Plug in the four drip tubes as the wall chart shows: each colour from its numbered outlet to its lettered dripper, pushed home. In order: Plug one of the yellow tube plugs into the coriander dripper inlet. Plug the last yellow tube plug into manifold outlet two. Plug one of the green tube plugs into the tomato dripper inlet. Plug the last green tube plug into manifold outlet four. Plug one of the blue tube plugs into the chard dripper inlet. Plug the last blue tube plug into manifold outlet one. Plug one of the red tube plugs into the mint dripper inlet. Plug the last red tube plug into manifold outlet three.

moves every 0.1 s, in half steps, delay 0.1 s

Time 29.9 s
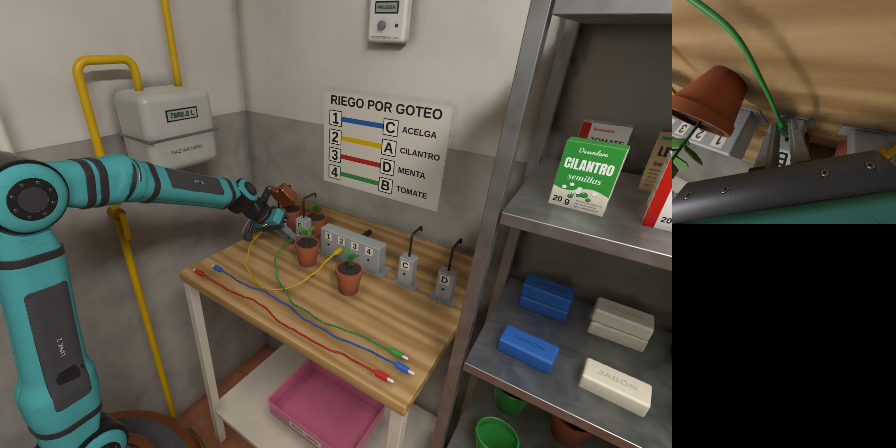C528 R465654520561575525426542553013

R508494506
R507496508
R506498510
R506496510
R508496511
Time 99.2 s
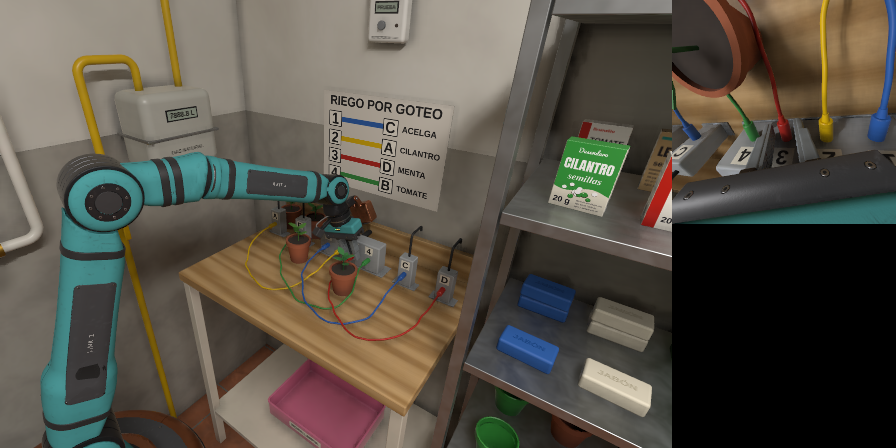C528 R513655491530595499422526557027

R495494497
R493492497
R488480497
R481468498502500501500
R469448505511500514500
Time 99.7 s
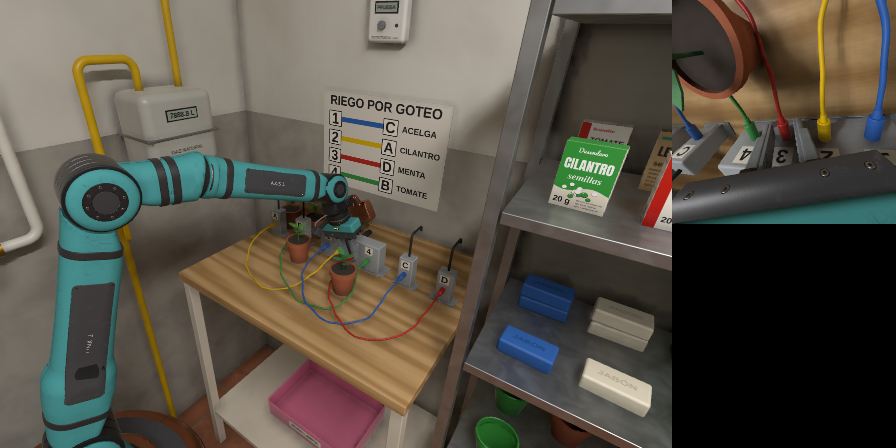C528 R512653491530595499422526557027

R455438511522500528500
R448444519534500545500
R448460524539500552500
R454482527540500555500
R459494529539500552500
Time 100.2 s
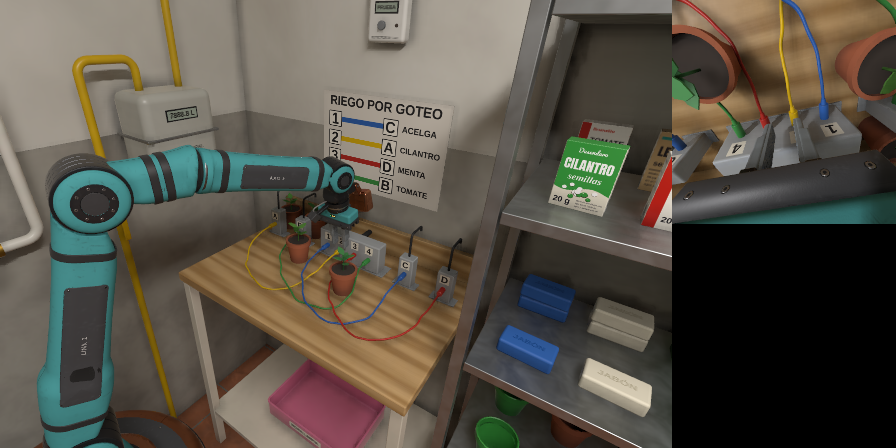C528 R502643495502598520420489558027

R460508532534500545500
R462518533528500538500
R464530534518500527500
R469538532511500514500
R475538528
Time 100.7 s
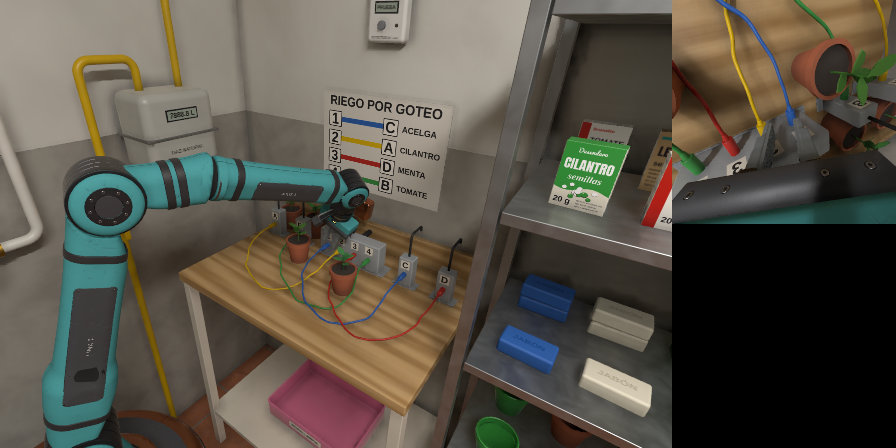C528 R494648502477590537426459554027

R480532524
R486526515
R489520513
R494514508
R496508505
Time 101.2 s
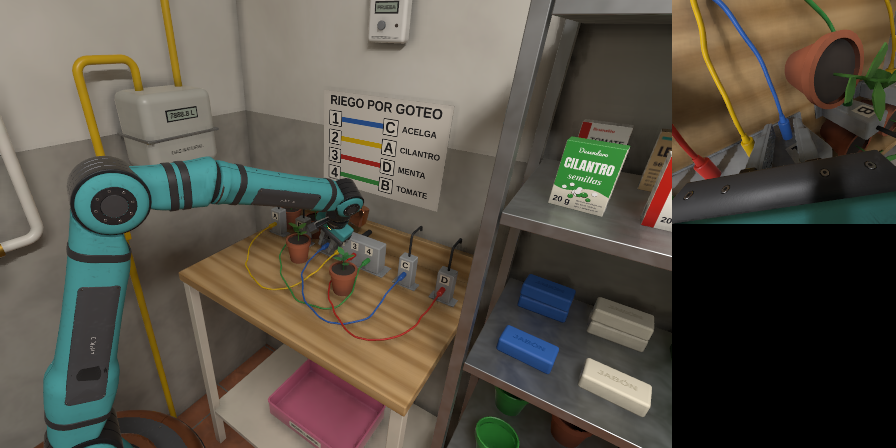C528 R491654506477590538426458553027

hold
R498500499500500500473
hold
hold
hold
hold
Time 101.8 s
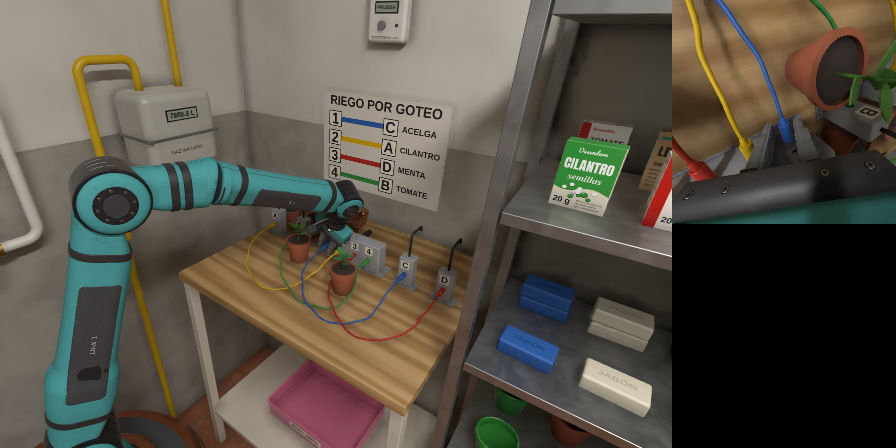C528 R491655506477589538426458553015

hold
hold
R500498500
R501498503
R502498505
R505498507500502500500
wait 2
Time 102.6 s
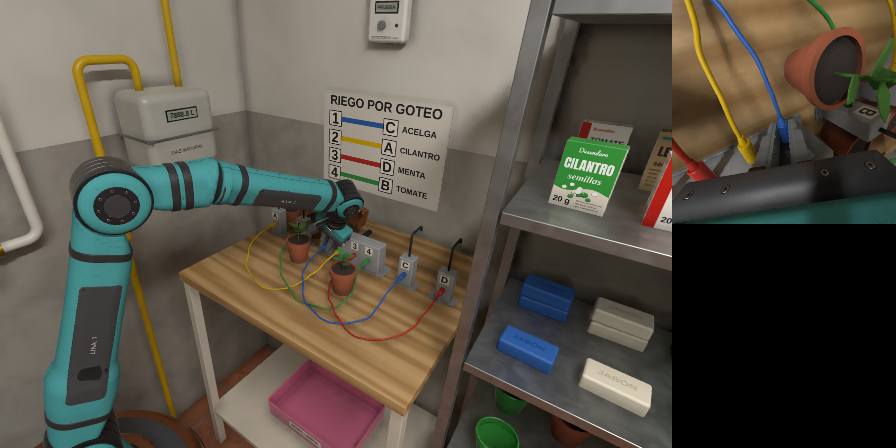C528 R491655506476589538427458553014

hold
R503500504503502499514
R502498501503502499513
hold
R498490495501500498500
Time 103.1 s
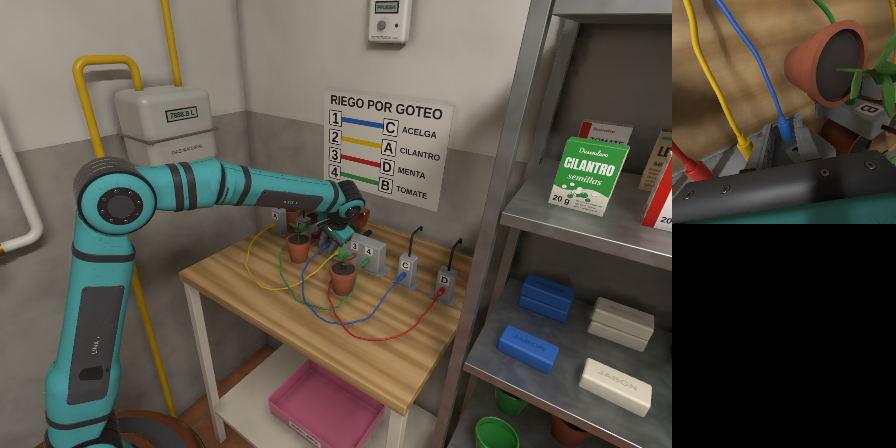C528 R492655507476589538427457553027

R502476486
R510462474499500497500
R521432452495500491500
R527406435492502485514
R531386422490502475500
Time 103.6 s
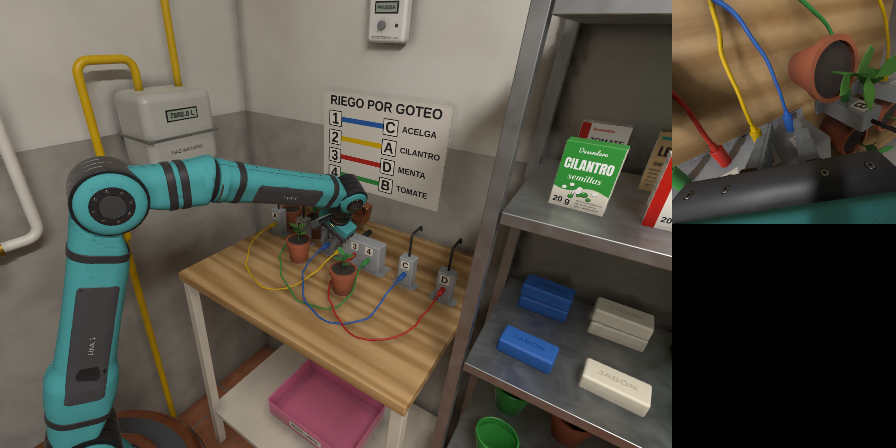C528 R495645500480591537425461554028

R528376414488502470526
R520374412483502467500
R509372413480502468513
R480386422477500473500
R450404434476498477513
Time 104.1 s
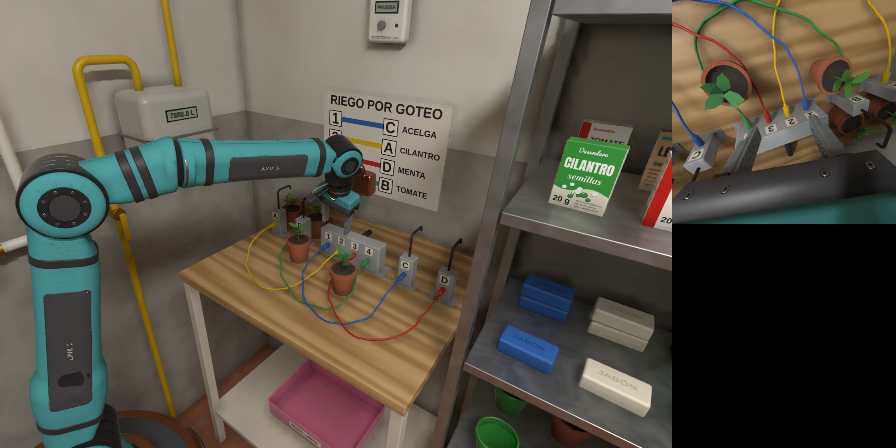C528 R499619481501597526420485558067

R412434448477498482500
R385458462480500486500
R381482476
R395498487
R427506496498500499500
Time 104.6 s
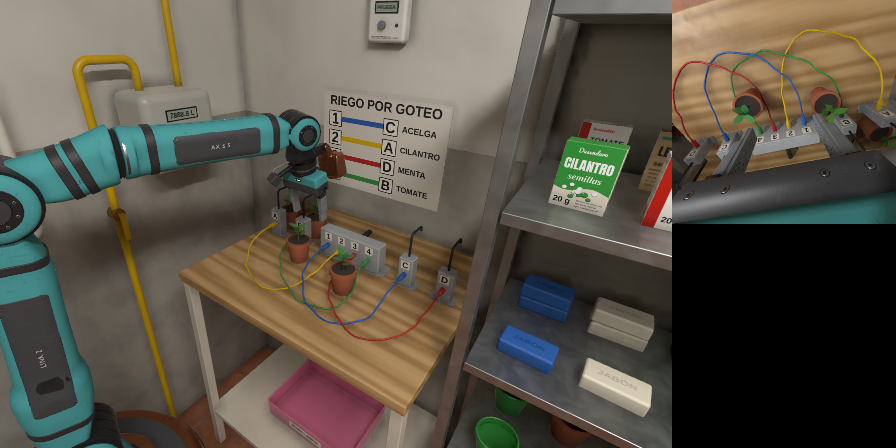C528 R480610473510598514419500559080

R453506500
R476502499
hold
hold
hold
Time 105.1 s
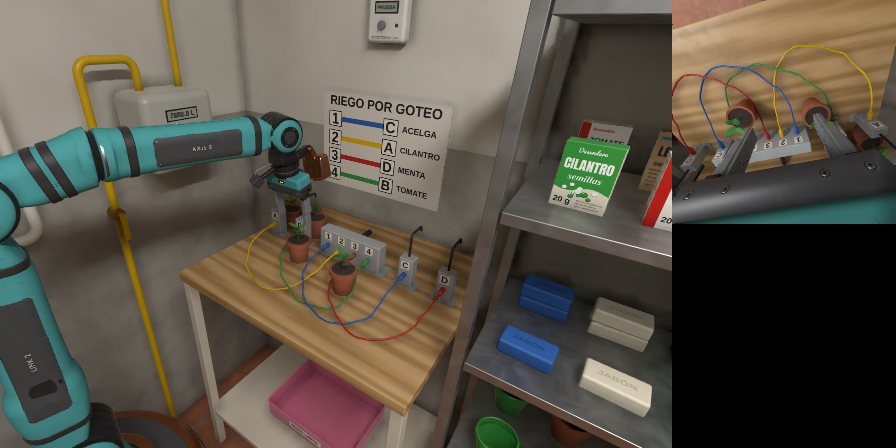C528 R472611473510599514419500559080

hold
hold
hold
hold
hold
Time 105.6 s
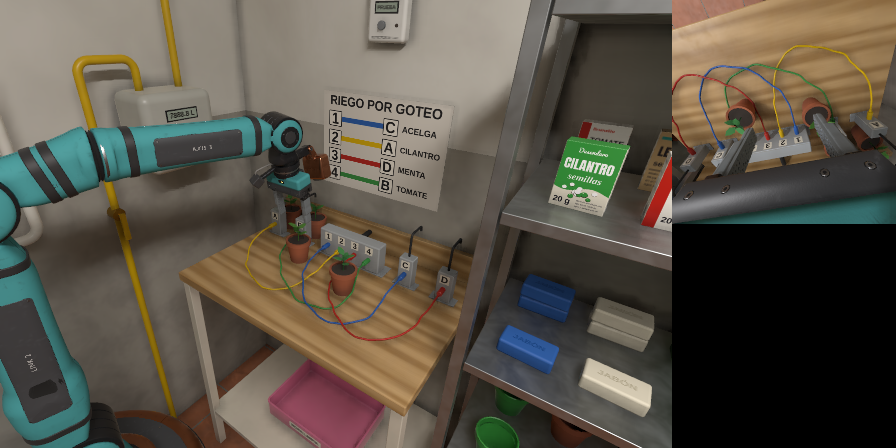C528 R472611473510599514419500559080

hold
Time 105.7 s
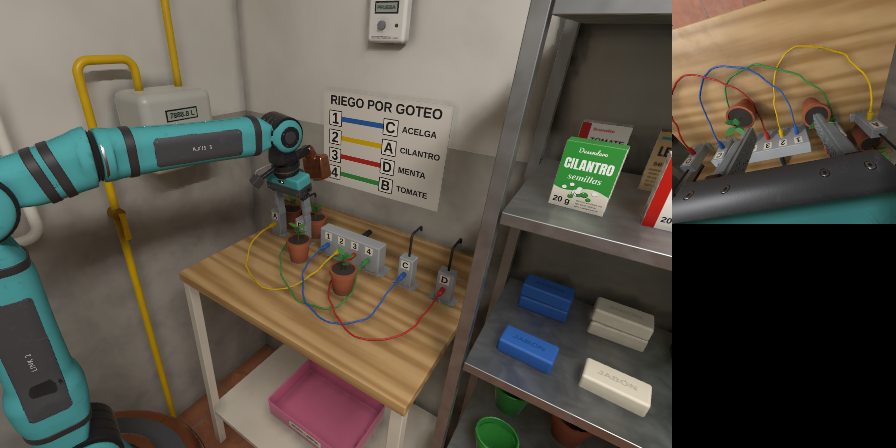C528 R472611473510599514419500559080

hold
hold
hold
hold
hold
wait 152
done
